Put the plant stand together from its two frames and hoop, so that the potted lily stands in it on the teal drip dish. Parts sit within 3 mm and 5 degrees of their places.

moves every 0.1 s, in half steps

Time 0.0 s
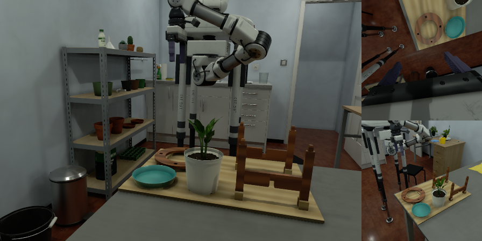C512 R497500513504600495468496405110e576481512

R500500500500500500460
R506504494500500500460e510496508
R511510483500500500460e522488521
R526518466497500501500e542484537
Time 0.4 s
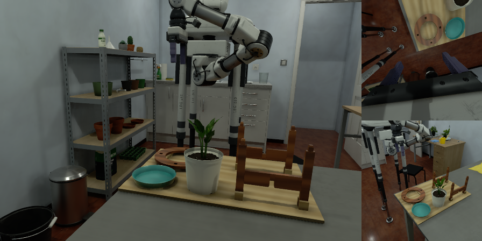C512 R498501511504600495468496405094e578480514

R539528451495500502460e555486549
R551538432489500503460e566492559
R559546418482500504463e566518550
R564550409475498504500e563540539
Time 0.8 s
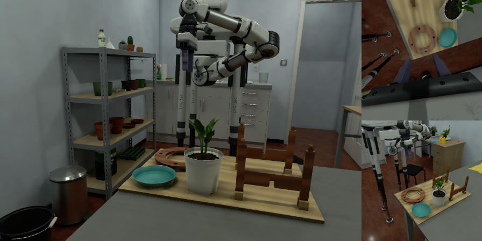C512 R508509497502599486468487406049e589479524

R565552408468498505500e563538546
R565552408466498504500e560528556
R565550410467498502500e551534549
R565550410471498498500e541542534
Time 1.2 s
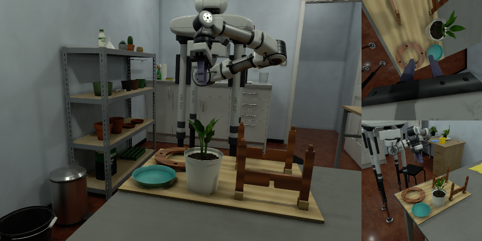C512 R521520479500594465470467411036e601486533

R565552410475498495500e532544525
R565552410481496494500e524542515
R567552411486496492500e514534508
R566552413493494487500
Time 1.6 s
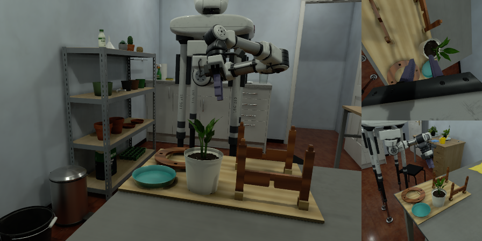C512 R534530462505589455470458414036e606494537

R568552414500494484500
R567550416505492482500
R567550416510492478500
R568550419515492476500e463494452
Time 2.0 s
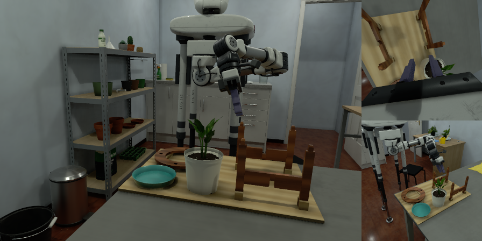C512 R548541445519590460469467411036e603497532

R568550419520490472500e453490444
R569548420523488471500e439494432
R568546419525488471500
R566544418524490472500
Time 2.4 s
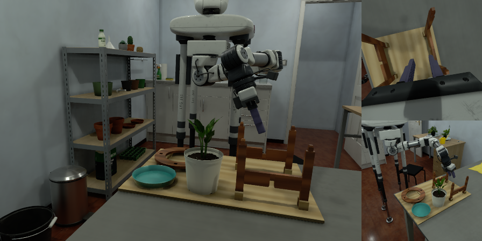C512 R563551429538590478471489405036e593496520

R563544418520492477500
R557542426514494483500
R549538436509496489500
R533530452
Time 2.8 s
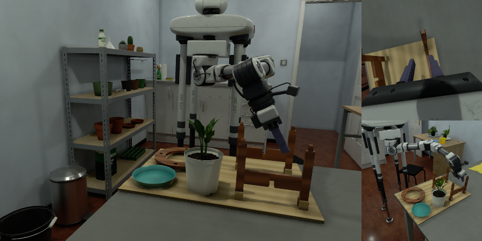C512 R574559415548587488474501403036e579502508

R520526468
R509518484
hold
hold
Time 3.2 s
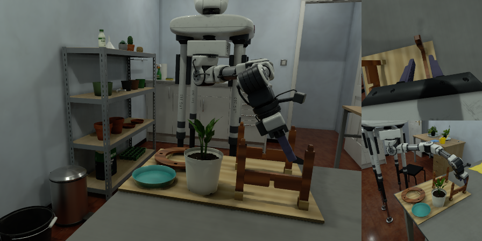C512 R576562412549587488474501403036e576505506

R498498499
hold
R498502499
R498510499
R496520498e494502494
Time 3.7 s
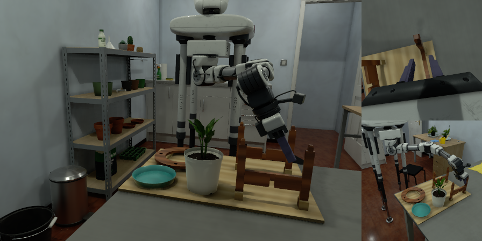C512 R576563412549586487474500403036e576505505

R493536496
R491546495
R492556498
R496554498
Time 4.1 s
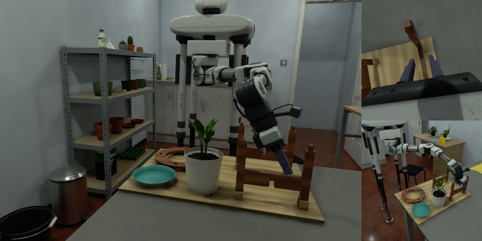C512 R574572412549586488474501403036e575509504

R498548499
R500538500
R500528500
R500520500
